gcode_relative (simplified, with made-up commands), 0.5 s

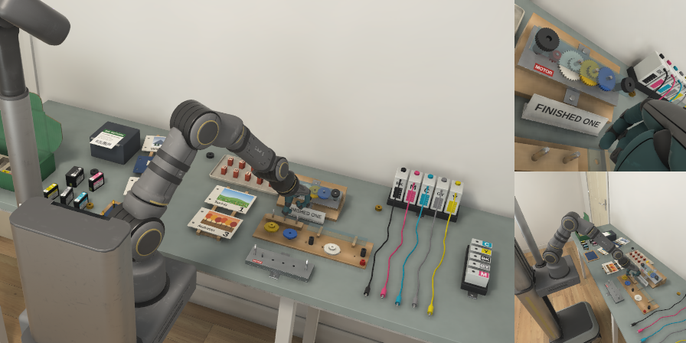R 505 -250 71, 0 0 -100, 81 -59 0, 17, tips 14 17 91, 14 58 92, 5 37 63. Base. Camera -894 -551 1166, 79 24 -56, 33 -94 7

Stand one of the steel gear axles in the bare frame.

G91 G1 X7.9 Y-2.7 Z-13.6 A0.0 B0.0 C0.0 S4.6
M100 (thumb) 0.1 2.1 -1.2
M100 (index) 1.2 -6.8 -2.4
M100 (middle) 0.1 -0.3 -1.0
